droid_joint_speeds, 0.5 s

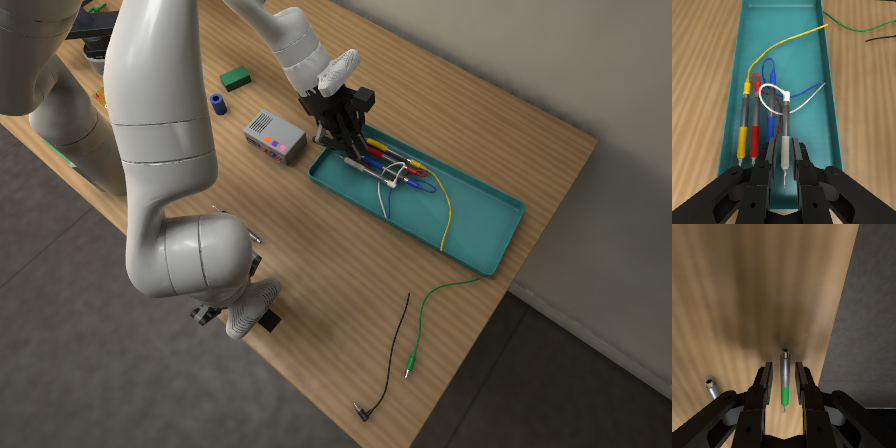R joints -20 46 45 113 -37 51 -138, 287 -605 35, -15 15 -98, -70 -72 0, 26. L joints 69 68 28 47 -20 37 -13, 527 -364 74, 42 -35 -84, -64 -77 0, 17. Camera 456 -775 654, 3 40 -92, 99 -12 -2

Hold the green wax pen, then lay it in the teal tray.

[-0.01, 0.02, -0.02, 0.01, -0.02, -0.03, 0.01, 0.70, 0.01, -0.03, 0.00, 0.01, 0.01, 0.02, 0.00, 0.80]
